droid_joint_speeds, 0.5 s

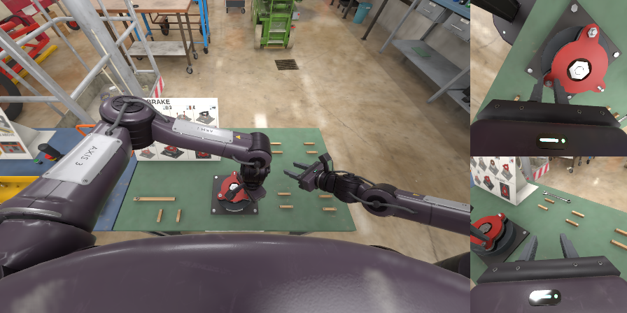R joints 76 87 -126 123 8 -6 -117, 433 -227 137, 64 50 -59, 61 -79 0, 46. L joints 81 2 -107 96 -73 -11 126, 342 -56 89, 0 0 -100, 84 54 0, 20. Torso joints 890. Base. Head 0 57. Camera 125 -3 708, 54 0 -84, 0 -100 0

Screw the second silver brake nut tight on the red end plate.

[0.00, 0.00, 0.00, 0.00, 0.00, 0.00, 0.00, 0.58, -0.01, 0.00, 0.00, 0.00, 0.00, -0.01, 0.03, 1.00, 0.000, 0.000, 0.000, 0.000, 0.00, 0.00]
